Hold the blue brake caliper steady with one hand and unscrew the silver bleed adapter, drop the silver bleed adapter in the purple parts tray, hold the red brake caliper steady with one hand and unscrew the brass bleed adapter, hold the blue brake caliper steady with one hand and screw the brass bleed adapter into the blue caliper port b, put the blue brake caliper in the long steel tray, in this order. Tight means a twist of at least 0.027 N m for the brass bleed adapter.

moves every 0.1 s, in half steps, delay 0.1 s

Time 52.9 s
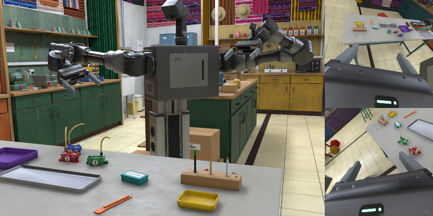C508 R424526574569550448432521430110e381490678 L579500593437543435428500570110e676493657

hold
R500500500502500501500
R499504496508504502500
R496508491515508506500
R494514484526516510500
R492520477535522514500e493452452
R489524472541528518500e493446438
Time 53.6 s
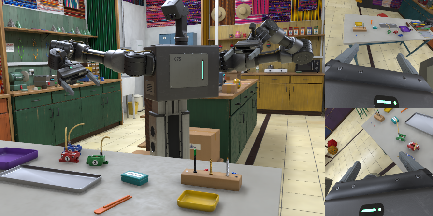C508 R423528572564557449427525436110e381485675 L579500593437543435428500570110e676493657

R487528467544536521500e495440424
R483532466543542525500e498438414
R483532464540546526500e501442402
R481532463533546528500e504450399
R481530465527548529500e507462398
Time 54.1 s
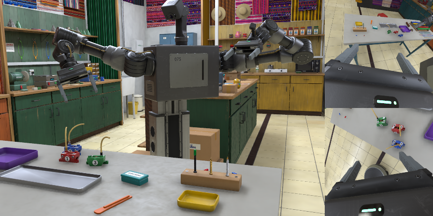C508 R419535564537584459408527473110e380471655 L579500593437543435428500569110e675493657

R483528466519546528500e508474400
R484524468512544524500e510484407
R486522471507538521500e509494417
R489516474501532517500e508502429
R492512479498526514500e505506445
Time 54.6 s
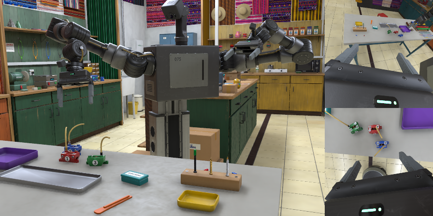C508 R415542556502594466401507514110e382465631 L579500593437543435428500569110e675493657

R494510486497520510500e505506460
R496506493498512506500
hold
R500500500
hold
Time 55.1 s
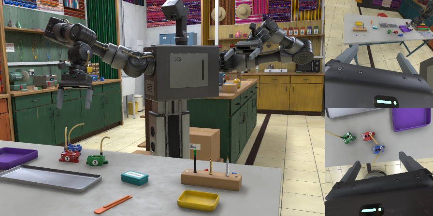C508 R413544552490593466404500528110e383466622 L579500593437543435428500569110e676493657

hold
R500508500500500500486 L494508492500500500497
R500520500499500502473 L488520484500498500500
R500540500 L476540468500496500494
R499556498502500501480 L466554453500496500493
R499564498 L459568440500494500500
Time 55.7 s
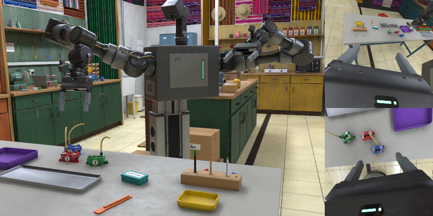C508 R414548553490593465404500528086e382468620 L577504590438543434427500569104e674495653

R499562498 L454574435498494501497
R502548501 L452576436498494501500
R501532502 L454578437499494502497
L454576437500492500500
R499504502 L454578435498492499496
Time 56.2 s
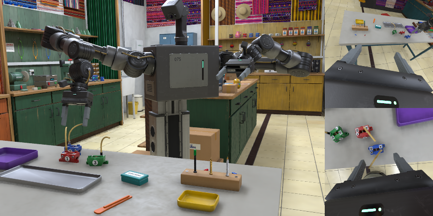C508 R414561552490594466404500528080e381475616 L565522574441542432424500565094e664511634

R500500500 L452578434498492501500
L456574437498494501500e448582472
L472546461e467548484
L490518485e487520496
L502500501500498500500
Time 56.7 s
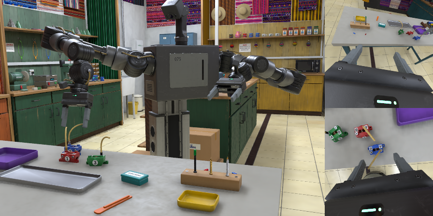C508 R413562552490594466404500528080e381475616 L554539559444542428421500562090e651530625

hold
hold
hold
R501500498500496500500 L495508490500500500497
R499500498499490502497 L489518482499498502495
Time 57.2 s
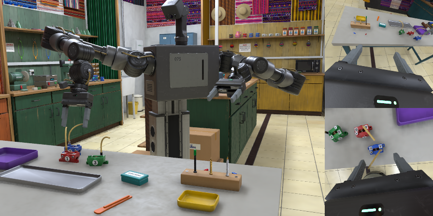C508 R414562552490594466404500528080e381475616 L555540559445542428421500561090e651530625

R497502495498480499500 L478536467
R498504493498472499497 L472550452498496499497
R496504493498466499500 L463560439498494499500
R498506493500462500500 L459566434498492501497
R496506493500460500500 L457572431499492502500
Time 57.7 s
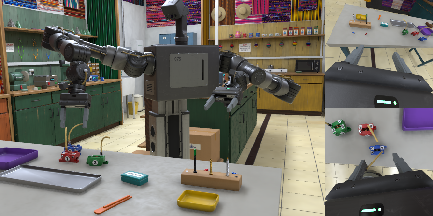C508 R413563551496593464400499510077e380475620 L549549550446541426419500559083e643540622

R498504493498460499497 L459572432499494502500
R496504493498460499500 L462564437498494501500
R498504493499460498500 L466558444498494499500
R498504493501460498500 L475542457
R496504493500460500500 L483528472
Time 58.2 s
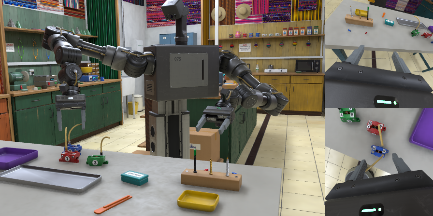C508 R412564549509593464403500475074e379475624 L539566533450541424416500555080e628553620

R495506494498460499500 L494512486498498501500
R497506495498458499496 L499504496
R497504495498458499500
R497504495500460500495
R497506495500460500500
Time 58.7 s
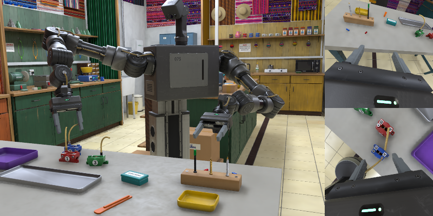C508 R411565548522593469418500443071e379476623 L537570530451540423416500554080e624554619

R495506494500460500500
R495506494498460499500
R495504494499460498500
R497504495498460499500
R495506494500462500497e503514474
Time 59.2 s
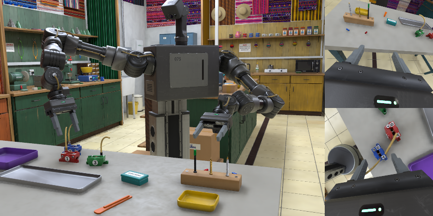C508 R410567546532592478443500418069e379477619 L537570530451540423416500554080e624554619

R499516496500466500500
R503528497500470500500
R510542495500478500500
R516554494500486500500
R519556493
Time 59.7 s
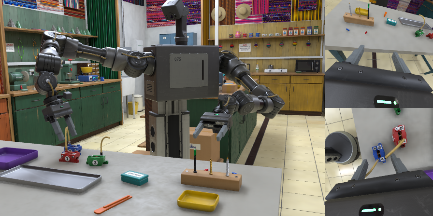C508 R410572545537592487468500405066e380482612 L537570530451540423416500554080e624555619

R518548495
R513534498
R507520498
R504510499
R502502501
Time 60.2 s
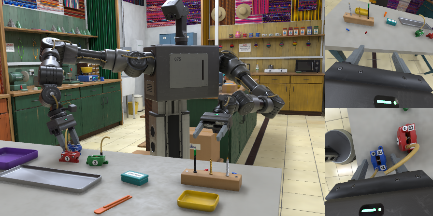C508 R414583544537592488471500404066e380489608 L537570530451540423416500554080e624555619

hold
R500498500500500500460
R500500500500500500460
R500500500500500500460
R500500500500500500460
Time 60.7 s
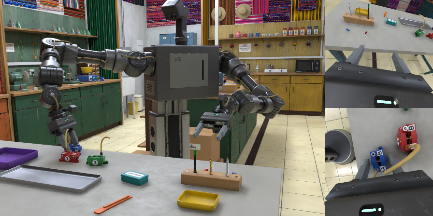C508 R414583544537592488471500404046e380489607 L537570530451540423416500554080e624555619

R500498500500500500460
hold
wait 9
R504488501
R511480497
R530470490500502500500
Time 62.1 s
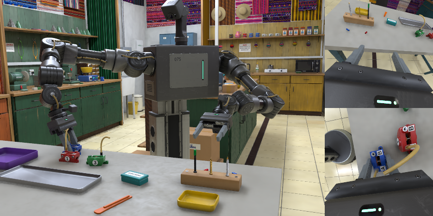C508 R415582544537592488470500404039e380489607 L537570529451540423416500554080e624555619

R551470481
R577476472500504500500
R597488466500506500500
R607494460500508500500
R610498459500508500500
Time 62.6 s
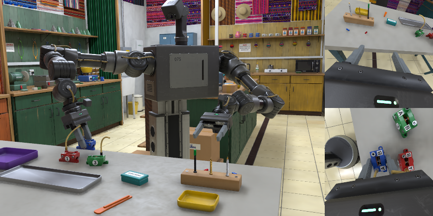C508 R432577537536592487467500406039e381496603 L537570530451540423416500554080e624555619

R612498459500508500500e547610422
R612500459500508500500e559580417
R614498458498508499500e566550417
R614498460498508499500e569528418
R614498460500508500500e573512421
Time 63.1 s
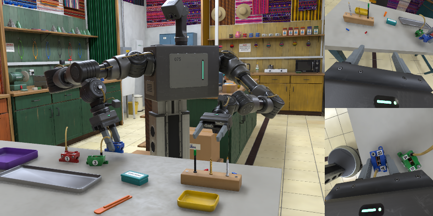C508 R459577527536592484460500408039e393518584 L537570530451540423416500554080e624555619

R612498459500508500500e576500424
R612498459500508500500e579490427
R611498461498508499500e580480433
R611498461498508499500e585476437
R611498461500508500500e590468441
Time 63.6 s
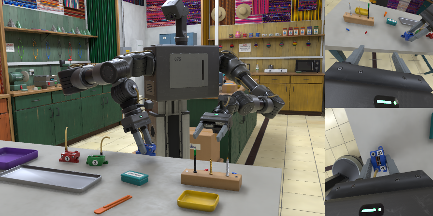C508 R487577517534592482454500411039e413518564 L537570529451540423416500554080e624555619

R612498459500510500500e597472445
R607500460498510499500e599482452
R602506465498508499500
R584516470
R560522478500504500500
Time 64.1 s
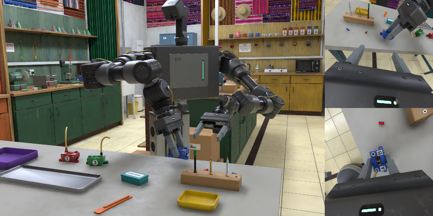C508 R514578507533592479448499415039e437513551 L537570530451540423416500554080e624555619

R537528486
R516522494
R504514499499500498521
R499506502
R499502502500500500500
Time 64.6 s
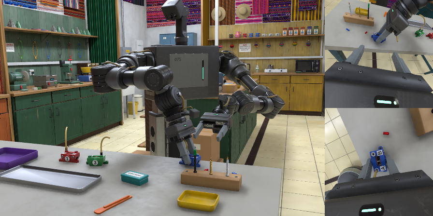C508 R521583504533592479446500416039e446516549 L537570530451540423416500554080e624555619

hold
hold
hold
hold
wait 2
R497488503
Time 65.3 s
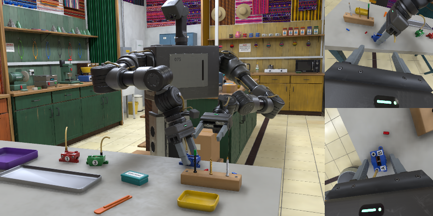C508 R521583504533592479447499416060e446516549 L537570530451540423416500554080e624555619

R492476506500500500493
R487456509499498502500
R485444510501494504485e492458498
R487440511504490507500e501438496
R489448509504484514491e516434494 L500500500
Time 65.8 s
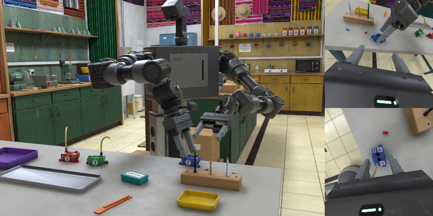C508 R519576505532592479448499415046e444511549 L537570530451540423416500554080e624555619

R496458507505478518500e533434493 L496504493
R496470505508474521492e548436493 L490512485
R497472503508474521500e556434495 L480518467
R497470503508474523500e559440498 L472524454
R498470506508474523500e564442502 L467528449
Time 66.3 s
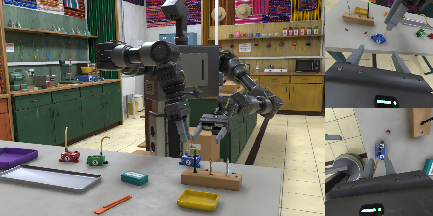C508 R517565507521597489465497406029e453495547 L535572526451540423416500554080e621555617

R499470504508474523500e569442505 L466526451
R501472504507476521500e566444509 L474520461
R505476506505478518500e559454511 L484512475
R505482504504484514500e551466511 L493506488
R503490503504490509500e538480507
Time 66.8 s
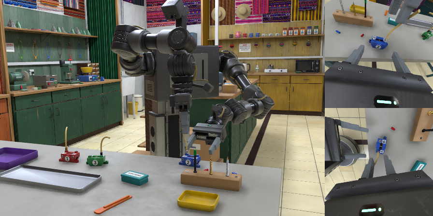C508 R517559508504600498487499401029e469481549 L528578515451540423416500554080e609554612

R502496501501494504500e518490503
R500498500
hold
hold
hold
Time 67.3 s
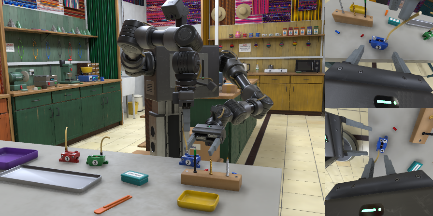C508 R518557508500600499492499400029e473478550 L527578515451540423416500554080e609554612

L500498500
hold
hold
R500502500 L500498500
hold
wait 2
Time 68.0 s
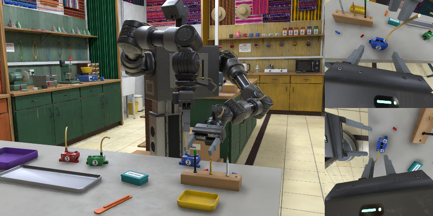C508 R518557508500600499492499400029e473479550 L527578515451540423416500554080e609553612

R500508500 L495502494
R500518500e504502499 L493506490
R500532500e504504499 L487510480
R500542500e505508497 L484514470
R502546501e505510497 L478516467
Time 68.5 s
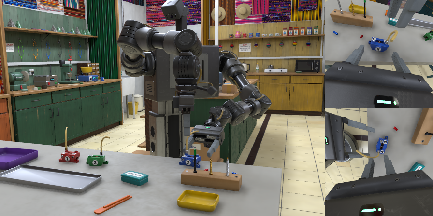C508 R518562508500600499492499400029e474479550 L526579512451540423416500554080e606553611

R500542500500500500500 L480516469
R499532502 L484512477
R500520500 L490506483
R500510500 L496504493
hold
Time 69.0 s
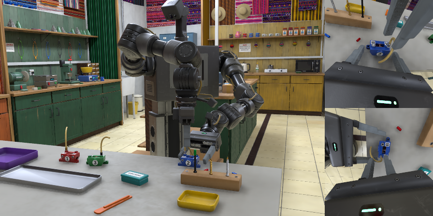C508 R518570508500600500492500400029e474482549 L521582505451540423416500554080e597551608

L500500500
L500500500500500500460
L500500500500500500460
L500500500500500500460
L500500500500500500460
L500500500500500500490
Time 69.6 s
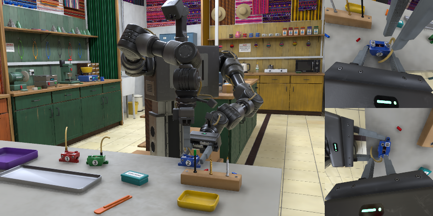C508 R518571508500600499492499400029e474483549 L521582505451540423416500554056e596551608

L500500500500500500490
L500500500500500500490
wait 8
R502492501500500500504
R500482500500500500505
R501466498
R499454498 L502500501500500500514
R497448495 L502500501500500500511
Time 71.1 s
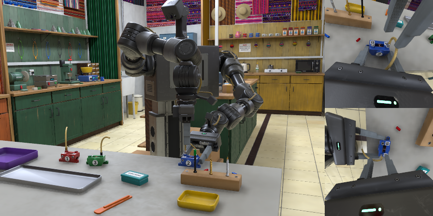C508 R518567508500600499492499400034e474481549 L521582505451540423416500554055e596551608

R495450494 L500500500500498500500
R495460494 L498500499500496500500
R497474497 L498500499500492500500
R497488497 L497500497500488500500
L495500496500484500500
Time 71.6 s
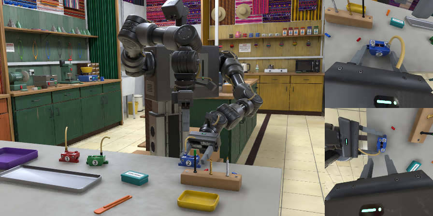C508 R517556507500600499492499400034e474475551 L522582505453540421414500551066e596551608

L497500497500486500500
L499500498500488500500
L501498498
hold
hold
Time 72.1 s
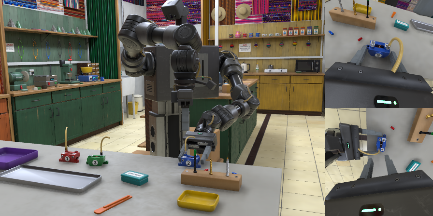C508 R517556507500600499492499400034e475474551 L521582504461540417409500542066e592552609

L500500500500500500460
L500500500500500500460
L500500500500500500460
L499500502500500500460
L499500502500500500490
L499500502500500500490
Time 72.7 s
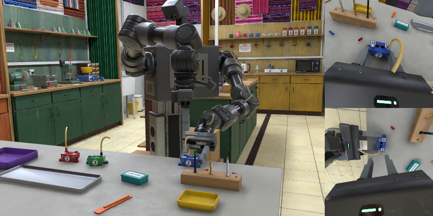C508 R517556507500600499492499400034e475474551 L521582504462540417409500542054e592552609

L500500500500500500490
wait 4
R500500500500544500500e504496501
R500500500500588500500
R500498500500612500500e502500499
R500500500500614500500e502498501
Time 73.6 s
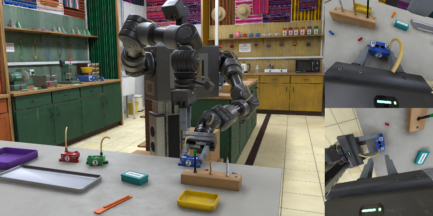C508 R517556507500600499455499410034e475474551 L521582504462540417409500542054e592552609

R502500501500614500500
R499500502500614500500e504500499
R500500500500614500500e501494502
R500500500500612500500
R499500502500612500500e500500500
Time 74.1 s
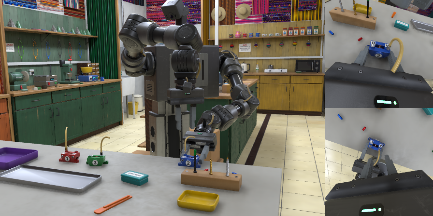C508 R517556507500600500401500488034e475474551 L521582504462540417409500542054e592552609

R500500500500614500500e502498501
R500498500500614500500e504496501
R500498500500614500500e500500500
R500500500500614500500e501502498
R500500500500614500500e500500500
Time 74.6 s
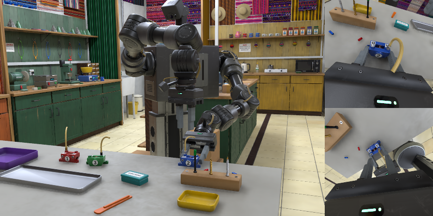C508 R517556507500600500435500576034e475474551 L521582504462540417409500542054e592552609

R500500500500614500500e502498501
R499500502500614500500e498500499
R501500502500614500500e500498500
R500500500500614500500
R500498500500614500500e500498500
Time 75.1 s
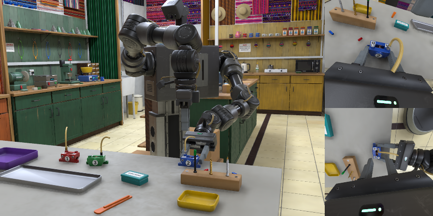C508 R517556507500600500529500596034e475474551 L521582504462540417409500542054e592552609

R500500500500614500500e498500499
R500500500500614500500e500498500
R500500500500612500500e500500500
R500500500500614500500
R502502501500606500496
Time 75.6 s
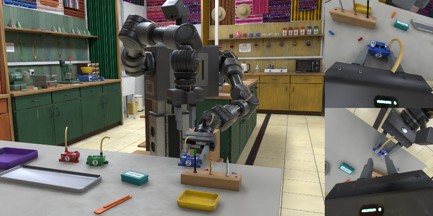C508 R517556507500600500596500528034e475474551 L521582504462540417409500542054e592552609

R499510502501570498500e493514494
R498518499500530500494
R498534501
R500546500
R500552500
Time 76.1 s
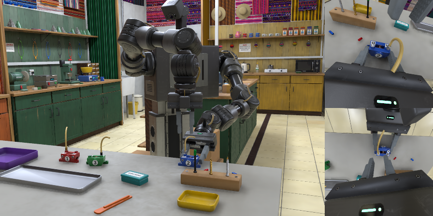C508 R516561507500600500599500488028e474478550 L521582504462540417409500542054e592552609

R500546500
R500536500
R500522500
R500510500
hold
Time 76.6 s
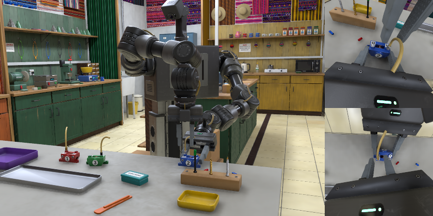C508 R516570507500600500599500488028e474485548 L521582504462540417409500542054e592552609

hold
R499504502500500500495
R499510502500500500489
R499516502
R499520502
R499522502
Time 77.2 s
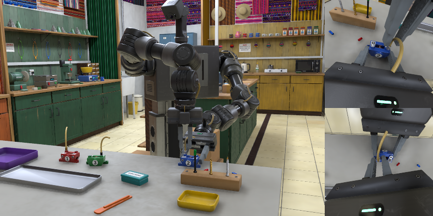C508 R516572507500600500599500488017e473486548 L521582504462540417409500542054e592552609

R500520500
R500514500
R500508500
hold
hold
